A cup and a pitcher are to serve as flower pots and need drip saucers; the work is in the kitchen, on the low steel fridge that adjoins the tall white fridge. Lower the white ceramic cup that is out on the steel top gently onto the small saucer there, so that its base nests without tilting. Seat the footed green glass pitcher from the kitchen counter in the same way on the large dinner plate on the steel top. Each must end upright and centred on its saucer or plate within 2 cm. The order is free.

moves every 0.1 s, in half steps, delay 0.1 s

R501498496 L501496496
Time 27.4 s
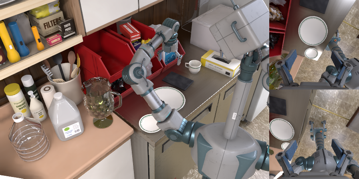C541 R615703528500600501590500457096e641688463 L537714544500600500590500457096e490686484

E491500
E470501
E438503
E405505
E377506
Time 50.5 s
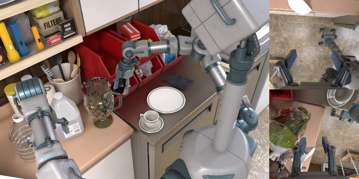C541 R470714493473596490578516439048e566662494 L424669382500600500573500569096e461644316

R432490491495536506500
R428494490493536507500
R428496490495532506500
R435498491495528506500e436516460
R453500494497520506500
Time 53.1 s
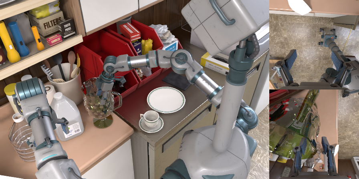C541 R444729494464593497543514411042e544672485 L424669382500600500573500569096e461644316

R506496500500498500464
hold
R503496500500500503500
R503492497
R504486498503500503500
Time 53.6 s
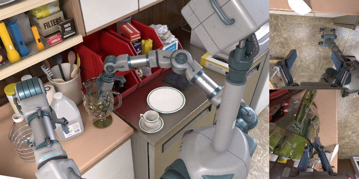C541 R444729494464593497543513411006e544672485 L424669382500600500573500569096e461644316

R503472500507500504500
R503454500510500507500
R504446498510500507500
R506454500513500507500
R507468498
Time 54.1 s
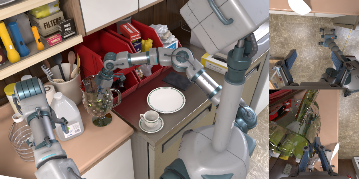C541 R444723494462593499543517411006e545669485 L424670382500600500573500569096e461644316

R507474498507500504500
hold
R506486500507500504500
R506488500509500503500
hold
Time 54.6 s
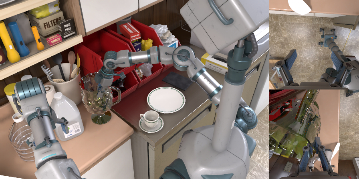C541 R444721494461592501543519412006e546667484 L424670382500600500573500569096e461644316

R511484497507500504500
R518482492
R531474485e514476500
R549464474e527464501
R564452464e545450501
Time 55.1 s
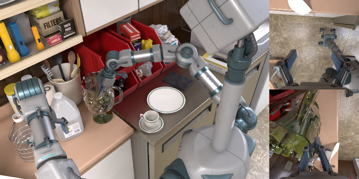C541 R448719492461592502542520412006e549664485 L424670382500600500573500569096e461644316

R579444456e561442499
R589442455e569442496
R595442460e575448496
R600448476e581458502
R605454497e588470506
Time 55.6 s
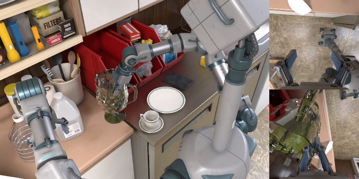C541 R469707481461592503542521412006e568650486 L424669382500600500573500569096e461644316

R605466522e590486513
R600476545e588502520
R594484561e583514523
R590492568e577524526
R587494571e576542533
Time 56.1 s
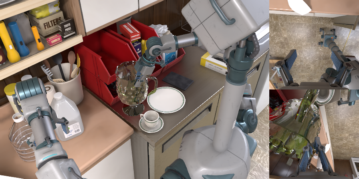C541 R494702491461592502542520412006e594648491 L424669382500600500573500569096e461644316

R586494572e573548530
R586494572e571544520
R586492569e569550520
R586494569e564558519
R586500569e560554512
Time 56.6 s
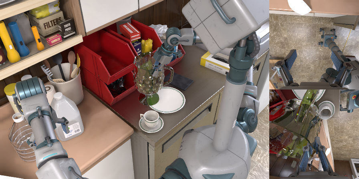C541 R516703510461592503542520412006e615661498 L424669382500600500573500569096e461644316

R580516567e557550507
R573536560e550552506
R561550546e541560509
R545552531
R527540518
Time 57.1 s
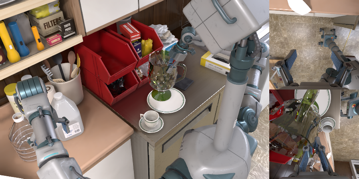C541 R535714527461592503542521412006e631676500 L425669383500600500573500569096e461644316

R514524508
R507506501
hold
R503488494507500501500
hold
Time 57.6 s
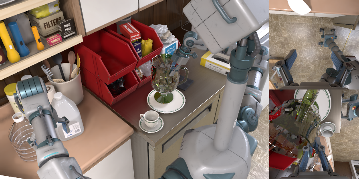C541 R538721529461592502542520412006e634682501 L425669383499600500573500569096e461644316

R501488496
hold
hold
R498486493
hold
hold
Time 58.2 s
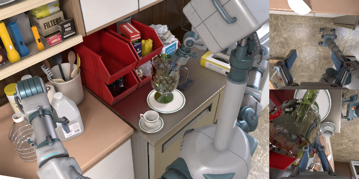C541 R538721529461592502542520412006e634682501 L425669383499600500573500569096e461644316

hold
R503496494
R504506493
R505514494
R505516494
R503510494
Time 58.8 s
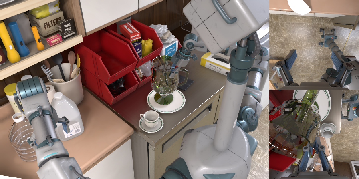C541 R538724529461592503542521412006e635683501 L425669383499600500573500569096e461644316

R503502494
hold
hold
R500498497500500500536
R500498497
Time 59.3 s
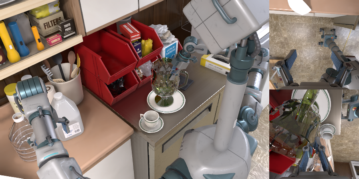C541 R538727528461592503542521412006e635685501 L425669382499600500573500569096e461644316

hold
hold
hold
hold
R501492496
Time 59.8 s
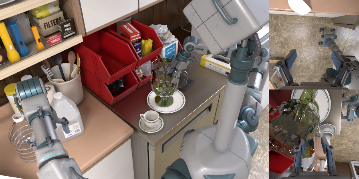C541 R538727528461592502542520412042e635685501 L425669382499600500573500569096e461644316

R501480496
R504460493
R505436491
R511418480500500500508e500472492
R517414464e507472487
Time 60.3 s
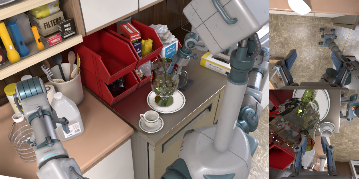C541 R539719527461592503542521412043e635683501 L424669382500600500573500569096e461644316

R529428445501500499530e519488485
R543458425e535510483
R551482416500500500530e546524480
R548492419e542534485
R538494437499500499516
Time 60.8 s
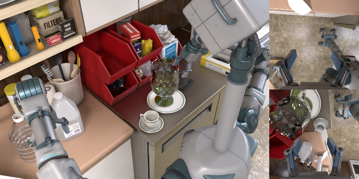C541 R547705512461592504542522412080e643682496 L424669382500600500573500569096e461644316

R526498458
R512498476
R505498489
hold
hold
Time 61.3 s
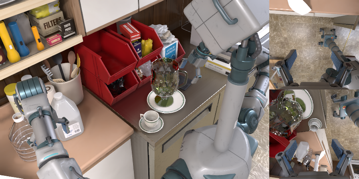C541 R553704502461592503542521412096e647687494 L424669382500600500573500569096e461644316

hold
hold
hold
R501498499
hold
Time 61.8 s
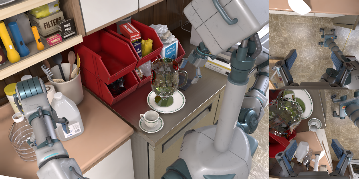C541 R553704502461592503542521412096e647687494 L424669382500600500573500569096e461644316

hold
R501498499
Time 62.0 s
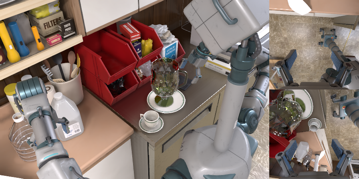C541 R553704502461592503542521412096e647687494 L424669382500600500573500569096e461644316

hold
hold
hold
hold
hold
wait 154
done
